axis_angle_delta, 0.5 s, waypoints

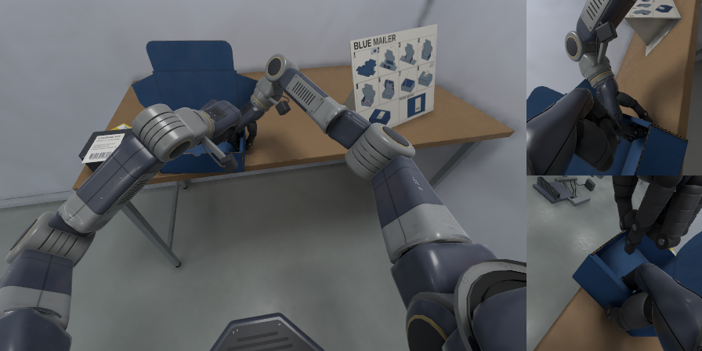R 609 -23 829, 1 1 -100, -11 99 1, 3, tips 16 40 124, 19 59 125, 4 56 123, -12 54 120, -28 56 108. L 565 12 913, 54 -1 -84, -60 69 -39, 0, tips 21 -43 81, 18 -41 122, 6 -44 74, -10 -40 66, -22 -38 60. Base. Head -8 48. Camera 111 -11 1241, 66 -10 -74, -14 -99 0

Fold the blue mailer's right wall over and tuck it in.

right position: 0.0 -0.2 -0.6; rotation: -0.93 0.34 0.11 0.5; gripper: 0.0; thumb: -0.4 2.1 -1.0; index: 0.1 -1.9 -0.8; middle: 0.1 -0.8 -0.5; ring: 0.0 -0.1 0.0
left position: 3.8 8.1 -2.3; rotation: 0.09 0.72 -0.69 21.2; thumb: 0.0 -0.1 0.0; index: -0.1 -0.3 0.1; middle: 0.0 0.0 0.0; ring: 0.0 0.0 0.0; little: 0.0 0.0 0.0
base: 0.0 0.0 0.0
head: 0.1 0.0
